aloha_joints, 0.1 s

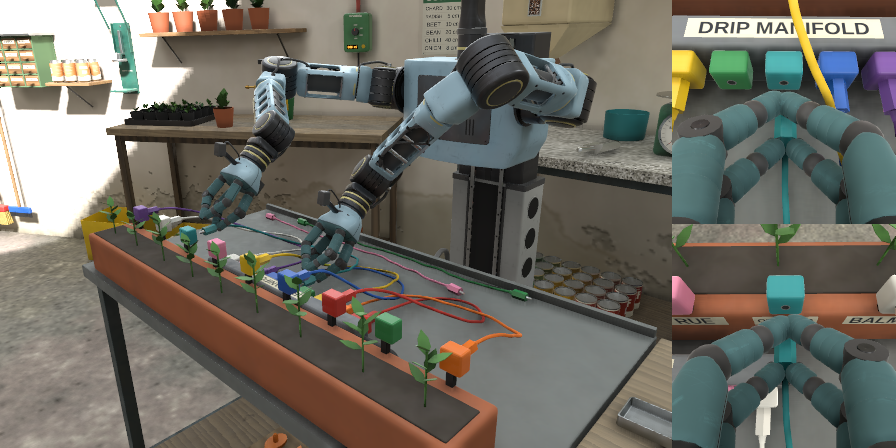R joints 103 46 -115 103 -134 52 -12, 637 -197 138, 74 1 -67, 1 -100 0, 0, tips 19 -1 130, 19 7 132, -19 9 131, -19 -7 131. L joints 109 2 -133 100 -134 60 33, 554 1 60, 75 1 -66, 1 -100 0, 0, tips 19 2 130, 19 -6 131, -19 -7 131, -19 9 131. Torso joints 650. Base. Camera 1146 689 478, -65 -68 -34, -72 70 -3
[1.900, 0.028, -2.323, 1.748, -2.335, 1.049, 0.582, 0.00, 0.019, 0.002, 0.130, 0.019, -0.006, 0.131, -0.019, -0.007, 0.131, -0.019, 0.009, 0.131, 1.794, 0.810, -2.004, 1.798, -2.345, 0.903, -0.212, 0.00, 0.019, -0.001, 0.130, 0.019, 0.007, 0.132, -0.019, 0.009, 0.131, -0.019, -0.007, 0.131, 0.650, 0.000, 0.000, 0.000]

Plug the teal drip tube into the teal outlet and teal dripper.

[1.876, 0.041, -2.311, 1.699, -2.338, 1.030, 0.536, 0.00, 0.019, -0.032, 0.101, 0.019, 0.041, 0.081, -0.019, 0.039, 0.082, -0.019, -0.037, 0.084, 1.784, 0.779, -1.999, 1.736, -2.326, 0.879, -0.237, 0.00, 0.019, 0.032, 0.101, 0.019, -0.041, 0.080, -0.019, -0.038, 0.084, -0.019, 0.040, 0.081, 0.650, 0.000, 0.000, 0.000]
